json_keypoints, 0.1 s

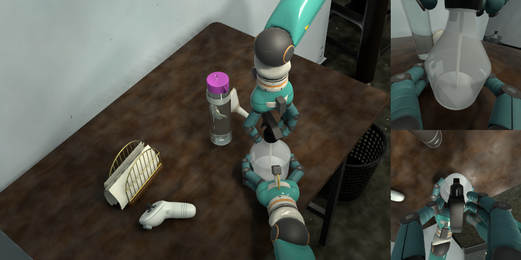R 393 -297 135, 0 0 -100, -94 -35 0, 42, tips 0 -31 146, 12 28 146, -12 29 147. L 392 -298 33, 4 -98 -21, -100 -5 1, 79, tips 0 51 145, 12 -45 146, -12 -46 146. Camera 512 430 963, 4 -67 -74, -100 3 -8
{"right": {"points": [393.2, -297.4, 254.9, 421.9, -286.0, 134.9, 363.6, -307.9, 135.0], "thumb": [0.0, -30.8, 145.7], "index": [11.5, 28.2, 146.4], "middle": [-11.5, 29.1, 146.9]}, "left": {"points": [387.2, -181.1, 58.3, 342.7, -300.5, 33.4, 442.0, -296.0, 32.6], "thumb": [0.0, 50.8, 145.0], "index": [11.5, -45.4, 146.4], "middle": [-11.5, -45.9, 146.3]}}

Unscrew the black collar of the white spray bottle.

{"right": {"points": [393.1, -296.0, 254.9, 421.2, -284.9, 134.9, 364.1, -306.3, 135.0], "thumb": [0.0, -30.1, 145.8], "index": [11.5, 28.7, 146.5], "middle": [-11.5, 29.6, 146.9]}, "left": {"points": [387.1, -181.1, 58.3, 350.2, -300.3, 33.4, 434.4, -296.3, 32.7], "thumb": [0.0, 22.0, 142.1], "index": [11.5, -20.4, 142.4], "middle": [-11.5, -21.8, 143.4]}}
